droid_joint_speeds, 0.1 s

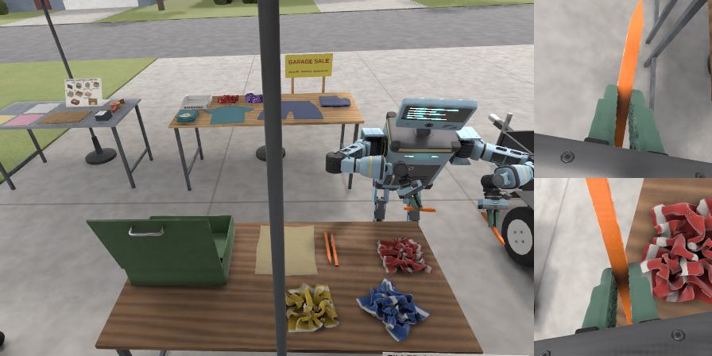R joints 125 46 -89 126 -103 62 -121, 477 -79 245, 42 45 -79, 50 -84 -21, 13. L joints 112 66 -90 133 -130 74 73, 503 267 174, 64 -2 -77, -2 -100 1, 13. Torso joints 416. Base. Camera 1751 -628 1265, -82 -11 -56, -10 99 -5

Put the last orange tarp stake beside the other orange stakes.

[-0.01, 0.00, 0.00, -0.02, 0.01, -0.01, -0.02, 0.92, 0.00, -0.01, 0.00, -0.02, 0.00, -0.01, -0.01, 1.00, 0.000, -0.021, -0.094, 0.11]
